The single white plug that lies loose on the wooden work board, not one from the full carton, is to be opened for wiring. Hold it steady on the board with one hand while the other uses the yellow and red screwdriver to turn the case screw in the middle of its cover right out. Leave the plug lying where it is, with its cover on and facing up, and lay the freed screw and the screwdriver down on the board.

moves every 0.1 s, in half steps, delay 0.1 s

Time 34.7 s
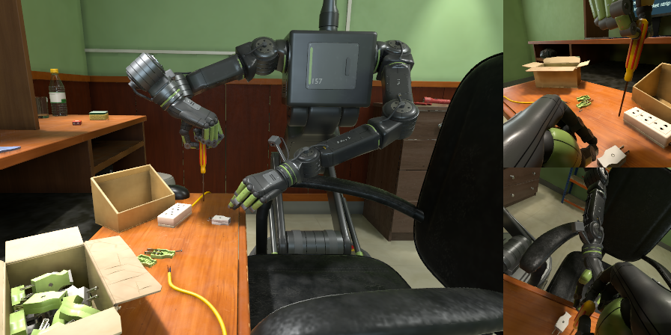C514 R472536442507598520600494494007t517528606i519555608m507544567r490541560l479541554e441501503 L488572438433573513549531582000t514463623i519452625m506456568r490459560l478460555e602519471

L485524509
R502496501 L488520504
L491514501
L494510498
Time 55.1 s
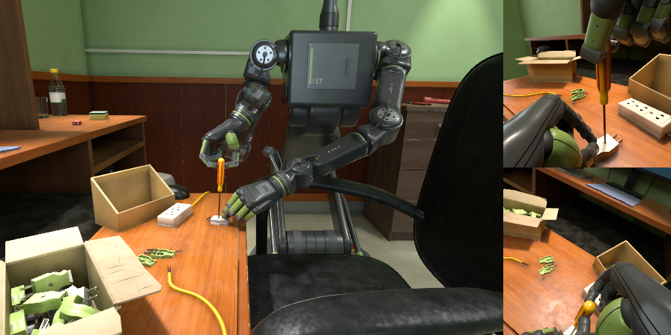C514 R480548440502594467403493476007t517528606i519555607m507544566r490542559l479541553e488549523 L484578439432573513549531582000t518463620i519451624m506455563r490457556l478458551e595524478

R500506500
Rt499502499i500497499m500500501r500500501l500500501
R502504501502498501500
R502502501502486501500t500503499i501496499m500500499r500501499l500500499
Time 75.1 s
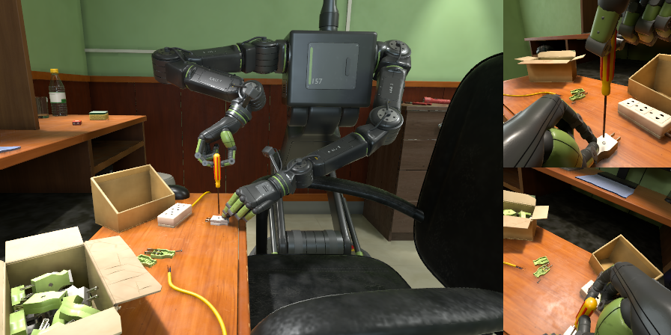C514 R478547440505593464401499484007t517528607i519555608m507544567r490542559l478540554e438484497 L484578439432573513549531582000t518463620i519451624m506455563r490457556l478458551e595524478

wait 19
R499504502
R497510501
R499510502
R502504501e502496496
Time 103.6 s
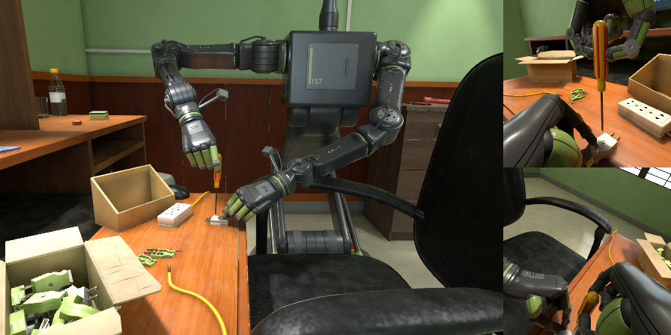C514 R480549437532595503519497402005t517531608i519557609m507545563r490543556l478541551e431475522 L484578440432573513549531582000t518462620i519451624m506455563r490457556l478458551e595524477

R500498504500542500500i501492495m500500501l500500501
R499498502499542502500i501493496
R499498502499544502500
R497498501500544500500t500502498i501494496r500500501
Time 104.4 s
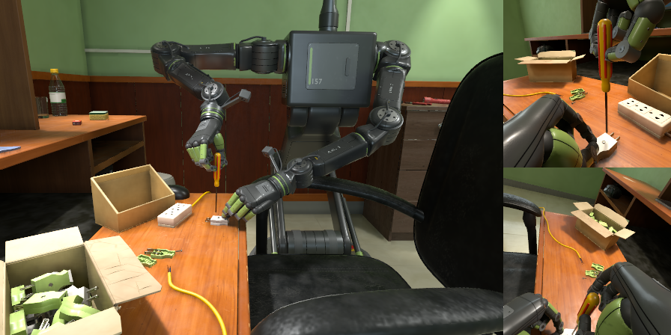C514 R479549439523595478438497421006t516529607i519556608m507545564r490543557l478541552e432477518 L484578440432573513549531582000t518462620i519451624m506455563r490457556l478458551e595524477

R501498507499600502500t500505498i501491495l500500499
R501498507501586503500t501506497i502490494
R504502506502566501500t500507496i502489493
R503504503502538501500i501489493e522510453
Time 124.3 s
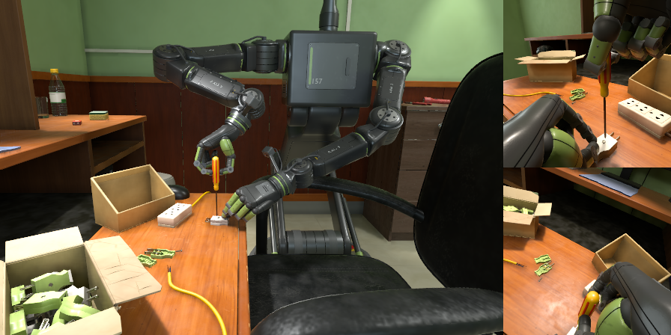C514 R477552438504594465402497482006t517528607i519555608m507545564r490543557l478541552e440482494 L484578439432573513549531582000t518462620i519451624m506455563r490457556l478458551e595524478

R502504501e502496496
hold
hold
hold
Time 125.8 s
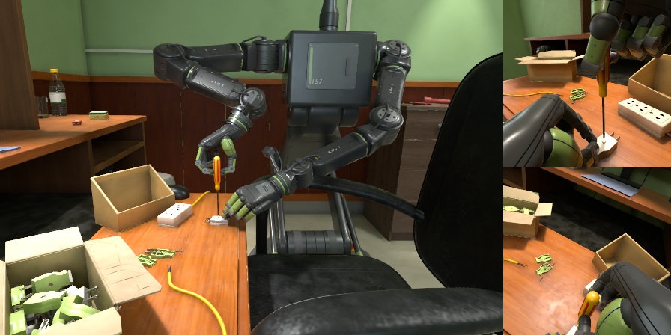C514 R478552438504594465402497482006t517528607i519555608m507545564r490543557l478541552e440481493 L484578439432573513549531582000t518462620i519451624m506455563r490457556l478458551e595524478

R502504501
R502502501
Rt499503499r500499500l501500500
Rt500504498
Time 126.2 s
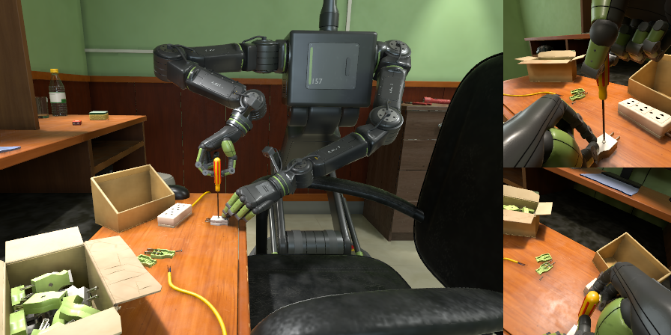C514 R478553438504594465402497482006t517528607i519555608m507545564r490543557l478541552e441482493 L484578439432573513549531582000t518462620i519451624m506455563r490457556l478458551e595524478

Rt500505498i502492496r500500499
Rt500505497i502491495m500500499l500501499
Rt500506497
Ri501490494
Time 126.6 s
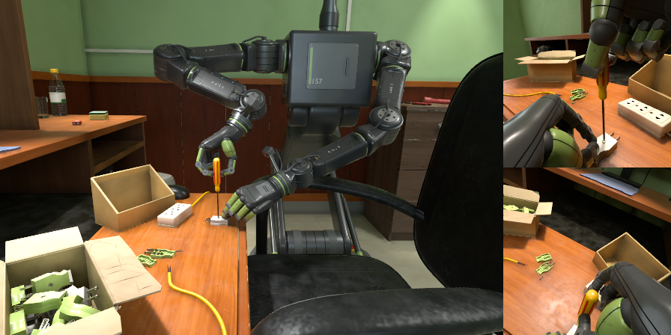C514 R478553438504594465402497482005t517530607i520556608m507545563r490543556l478542551e441482493 L484578439432573513549531582000t518462620i519451624m506455563r490457556l478458551e595524478

Rt499506496
Rt499505496
hold
hold
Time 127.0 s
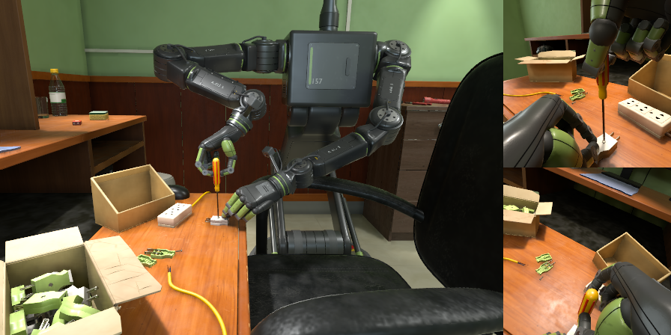C514 R478553438504594465402497482004t518531607i520557609m507545563r490543556l478542551e441482493 L484578439432573513549531582000t518462620i519451624m506455563r490457556l478458551e595524478

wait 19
R499504502
hold
R501506503
R502506501500498500500t500504497
R502504501500488500500
R499504502502476501500
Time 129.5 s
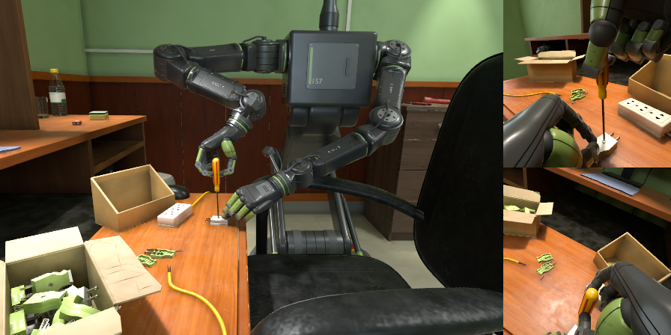C514 R478553438505593465402498479004t518531607i520557609m507545563r490543556l478542551e440482494 L484578439432573513549531582000t518462620i519451624m506455563r490457556l478458551e595524478

R500504500502460501500
R501506498500446500500
R501506498500432500500
R502506501502420501500
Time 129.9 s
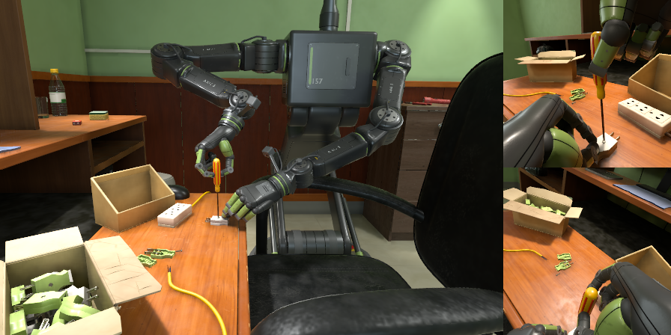C514 R479553437516593468413497450004t519531607i520557609m507545563r490543556l478542551e436480502 L484578439432573513549531582000t518462620i519451624m506455563r490457556l478458551e595524478

R503504499502414501500
R503506499501416498500
R502506501501428498500
R502506501500440500500
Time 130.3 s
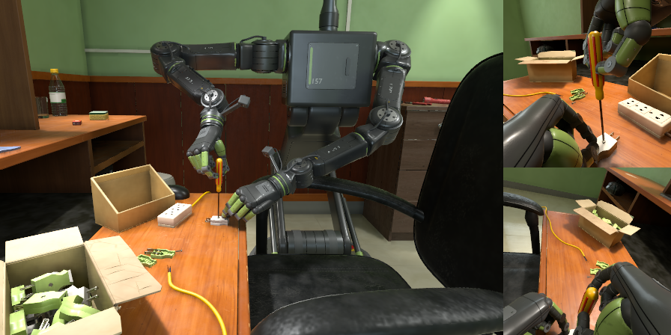C514 R480553437532594485462498407005t519531607i520557608m507545563r490543556l478542551e431476521 L484578440432573513549531582000t518462620i519451624m506455563r490457556l478458551e595524478

R502506501500446500500
R500506500500452500500
R500506500500458500500
R502506501500460500500
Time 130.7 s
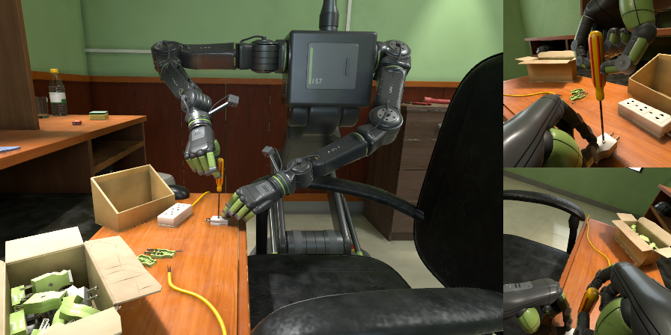C514 R481553437535594496494498400005t519531607i520557608m507545563r490543556l478542551e431475523 L484578440432573513549531582000t518462620i519451624m506455563r490457556l478458551e595524478

R502506501500462500500
R500506500500462500500
R502506501499460502500
R504506502500456500500
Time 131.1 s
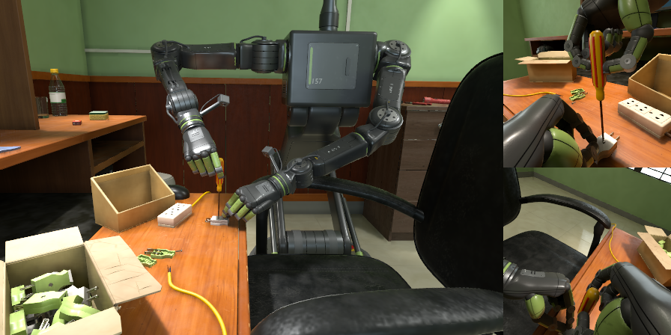C514 R481553437535594506522498402005t519531607i520557608m507545563r490543556l478542551e431476520 L484578440432573513549531582000t518462620i519451624m506455563r490457556l478458551e595524478

R506506502500454500500
R507508503500446500500
R507506503500432500500
R507506503501418498500e521514429
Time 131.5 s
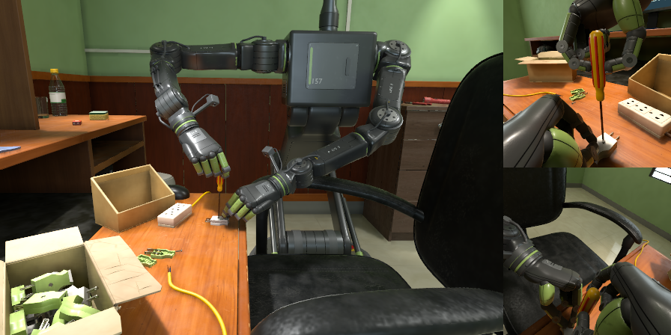C514 R482553438530594518556498417005t519531607i520557608m507545563r490543556l478542551e432477514 L484578440432573513549531582000t518462620i519451624m506455563r490457556l478458551e595524478

R508506506501414498500e529516415
R507506505500416500500e533514421
R504506506500428500500e533512431
R504506506501442498500
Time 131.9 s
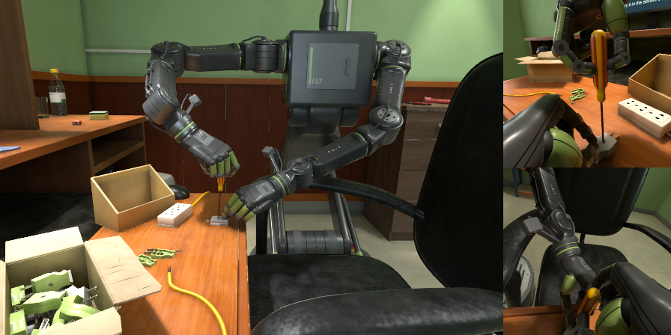C514 R483553439513594533595498469005t519531607i520557608m507545563r490543556l478542551e439480495 L484578439432573513549531582000t518462620i519451624m506455563r490457556l478458551e595524478

R502506505500456500500
R502506505500470500500
R500506504500484500500
R498504504
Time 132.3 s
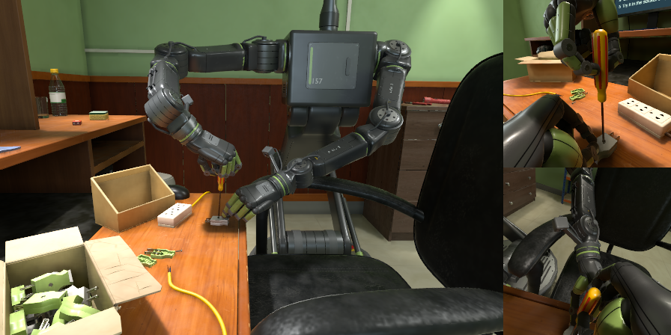C514 R483553440506594535600497491005t519531607i520557608m507545563r490543556l478542551e443481489 L484578439432573513549531582000t518462620i519451624m506455563r490457556l478458551e595524478

R498496504
R501488503
R502482501t498503496
R502480501t498500498i499492496
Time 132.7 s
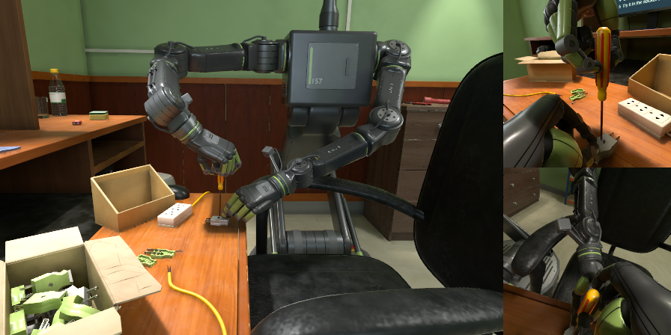C514 R482552440505594535600497492004t518531608i520557609m507545563r490543556l478542551e443481489 L484578439432573513549531582000t518463620i519451624m506455563r490457556l478458551e595524478

R501486503t498499498i499493496
Rt499500498i500493496m500500501l501500501
hold
Rr500500501
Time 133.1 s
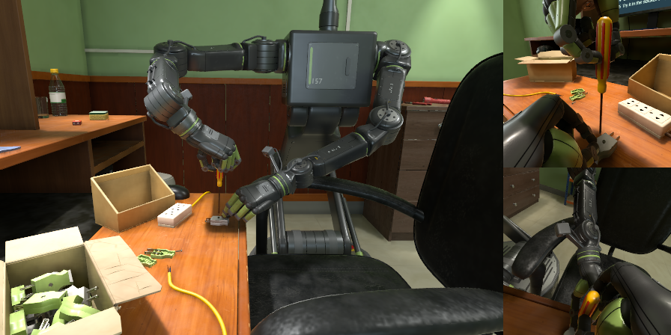C514 R482550440505594535600497492006t517529607i519555608m507545564r490543557l479542552e442480489 L484578439432573513549531582000t518463620i519451624m506455563r490457556l478458551e595524478

hold
hold
hold
hold
hold
hold
hold
hold
hold
hold
Li500504498
hold
hold
Li500503499
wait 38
Rt501503498i501495498l500499500
hold
hold
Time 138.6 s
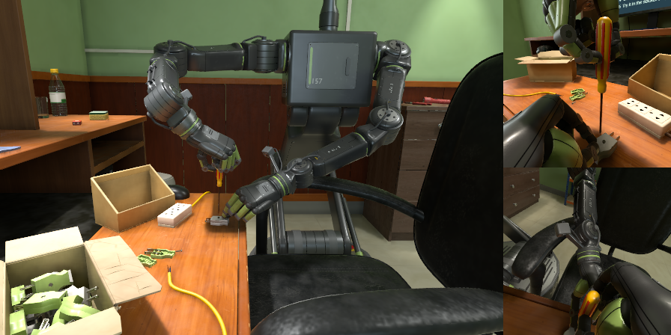C514 R482550440505594535600497492006t517529607i519555608m507545564r490543557l479542552e442480489 L484578439432573513549531582000t518463620i519451624m506455563r490457556l478458551e595524478

R500496500500502500500
R497492497503514499500
R491486490503528499500t500501498m500499501l500500501
R482480480503548497500m500499502r500499501
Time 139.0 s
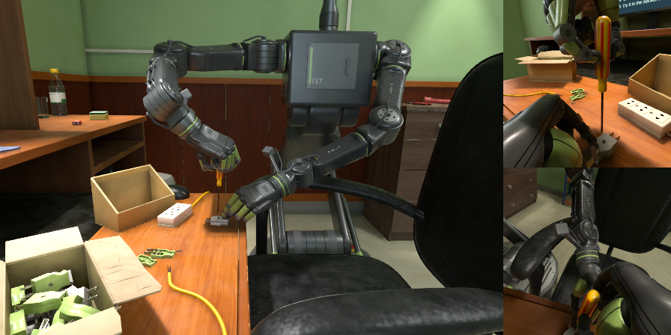C514 R482549440507593535599497488006t518529607i519556608m507545564r490543557l478541552e442480490 L484578439432573513549531582000t518463620i519451624m506455563r490457556l478458551e595524478

R474474470506568496500e477486540
R463476463506582496500t499502499l501500501
R455482458501586498500i500496498m500500501r500500501
R446492454500588500500i501496498
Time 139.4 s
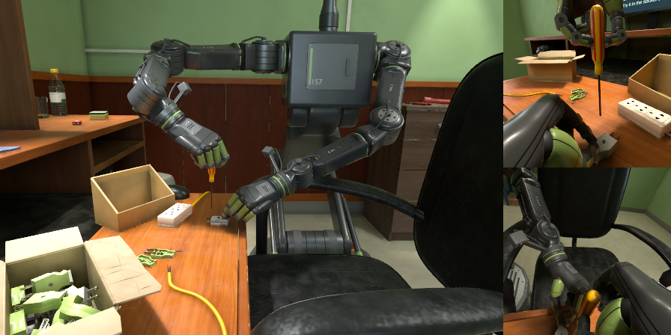C514 R477545433526591531583496444006t517528607i519555608m507544566r490542558l478541553e437478499 L484578440432573513549531582000t518462620i519451624m506455563r490457556l478458551e596524477

R443498448499586502500t500503498i501495498
R445504449494572508500i501494497m500500499r499500499l500500499
R449508451491554516500t500504497m500501498r499500498
R461510458487522531500i501493496r500501498l500501498e501490492
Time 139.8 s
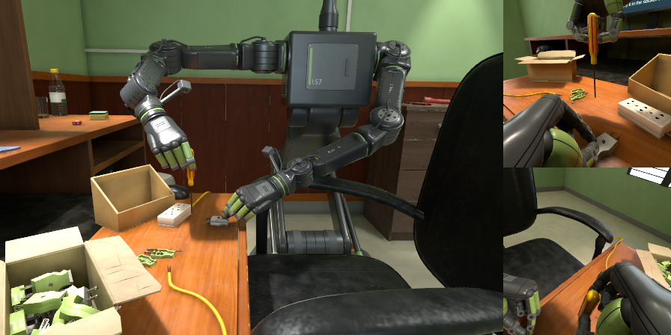C514 R465545421537592510535496407006t517529607i519555608m507544566r490542559l479541553e434477508 L484578440432573513549531582000t518462620i519451624m506455563r490457556l478458551e596524477

R474516468485490548500t500505497m500501498r500501498e506488481
R486522477486472555500
R493530486486468555500t500504497
R502538494486476549500t500501498i501494497
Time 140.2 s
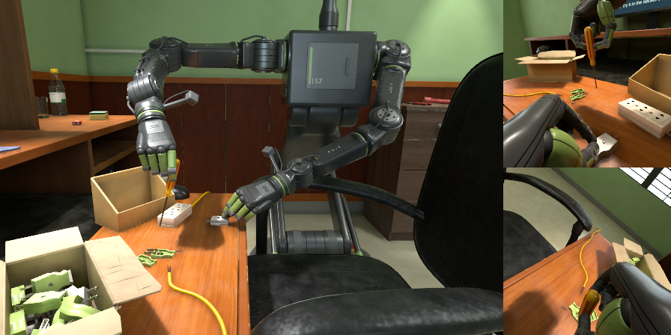C514 R457549413509600499535496407005t517530608i518556609m507545563r490543557l478542551e435475505 L484578439432573513549531582000t518463620i519451624m506455563r490457556l478458551e595524478

R509548504488486538500t500500498i501495497m500499501r500500501l500499501
R518554509489494528500m500499502r500499502
R524554514489498521500m500499503l501499502
R530550517491498516500r500499502
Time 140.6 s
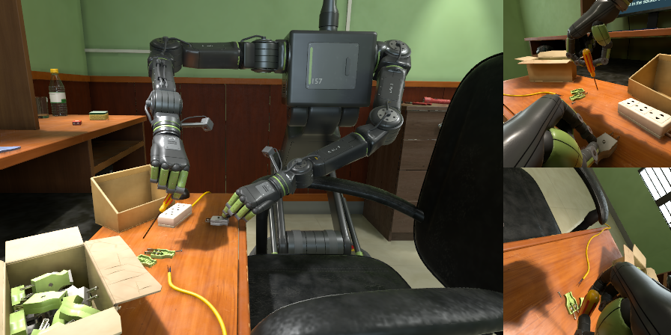C514 R457559413480598490547500412006t517529607i519556608m507544564r490543557l478541552e436476502 L484578439432573513549531582000t518463620i519451624m506455563r490457556l478458551e595524478

R533546516494498510500
R528546516497500503500
R524546516502502494500
R521546513507500488500
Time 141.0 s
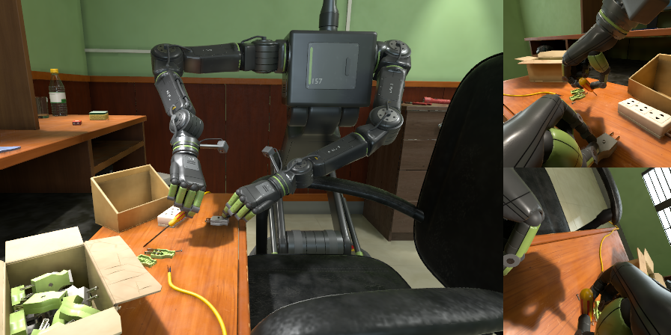C514 R464570416473595486547500412006t517529607i519555608m507544566r490542559l479541553e437481500 L484578439432573513549531582000t518463620i519451624m506455563r490457556l478458551e595524478

R516546509509500484500
R510540506505500487500
R507532505504500491500
R507524505
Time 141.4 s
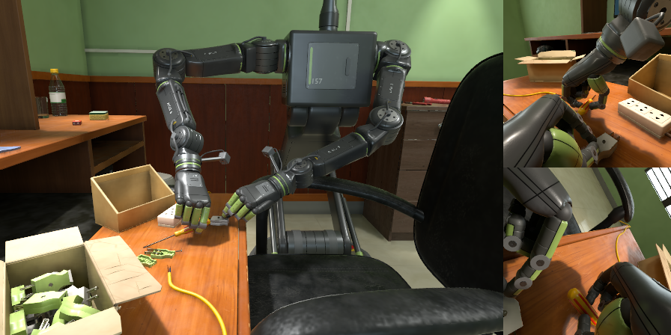C514 R467581418483598491547500412006t517529607i519555608m507544566r490542559l479541553e439485496 L484578439432573513549531582000t518463620i519451624m506455563r490457556l478458551e595524478

R504512502
R502504501
Rt499501499m500500501l500500501
Rt499500500i500499500
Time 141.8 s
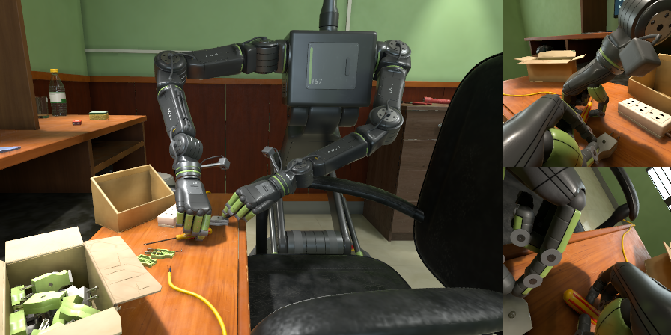C514 R468584418485598492547500412006t517529606i519555608m507544566r490542559l479541553e440487494 L484578439432573513549531582000t518463620i519451624m506455563r490457556l478458551e595524478

Rt500499500i500501500m500500499l500500499
Rt500497501i500503500m500500499l500500499
Rt500495501i500505500
Rt498489501i498518499m500500504r500500502l501499502
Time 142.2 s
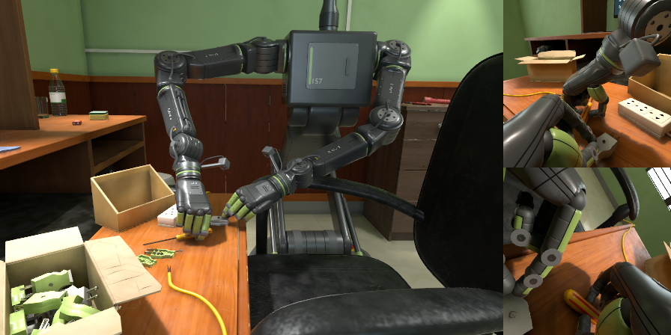C514 R468585418485598492547500412008t517528606i519557608m507544566r490542559l478541553e440487494 L484578439432573513549531582000t518463620i519451624m506455563r490457556l478458551e595524478

Rt499492501i498515500m499500506l501499504
Rt500498499m499500506
Ri499502500m499500504r500500502l500499504
Rm500500503r500500502l500500502
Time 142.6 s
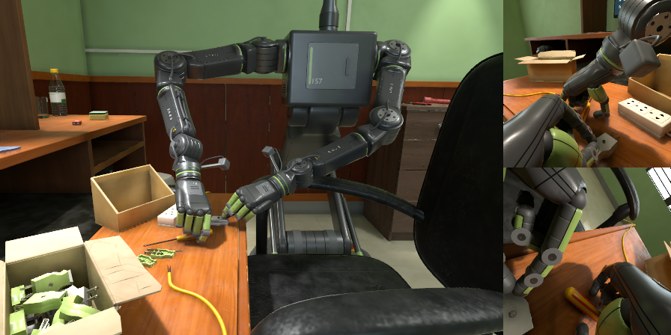C514 R468585418485598492547500412024t516519608i517573608m506544571r490542561l479540556e440487494 L484578439432573513549531582000t518463620i519451624m506455563r490457556l478458551e595524478

Rr500500502l500500502
Rr500500502
hold
hold
Rr500499501
hold
Rr500499501
hold
Rr500500501
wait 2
R501496503t500499500i500501500
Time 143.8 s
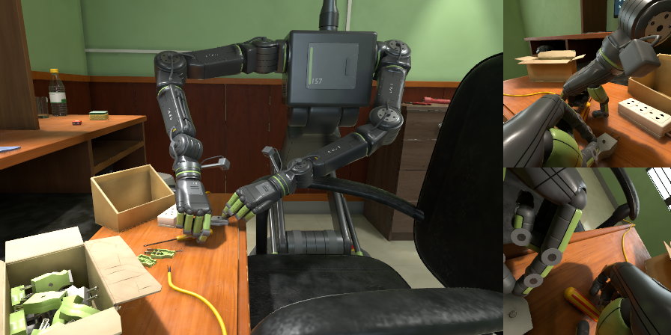C514 R468585418485598492547500412022t516521606i517573608m506544574r490540566l479539559e440487494 L484578439432573513549531582000t518463620i519451624m506455563r490457556l478458551e595524478

R501488503t500496500i500504500 Lt498497498i501507496
R503480503500502500500t501503500i501494500 Lt498496498i501508496
R506470507501508498500t501508500i501495500 Li501508496
R508464512501518498500t500505499i500496499m500500499r500500499 Lt497503501i499500500m500499498r500499498l500499499
